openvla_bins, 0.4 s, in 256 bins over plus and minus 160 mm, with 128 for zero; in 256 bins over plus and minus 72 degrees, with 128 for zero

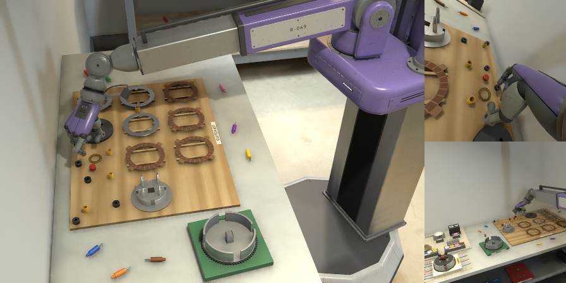R -330 22 1395, 0 75 66, -45 59 -67, 24, tips 16 18 106, 16 78 105, 6 36 87, -9 31 78, -18 32 71. Base. Camera 1847, 0 -74 -67

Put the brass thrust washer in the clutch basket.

132 136 131 128 128 128 67 128 128 128 128 128 128 128 128 128 128 128 128 128 128 128 128 128 128
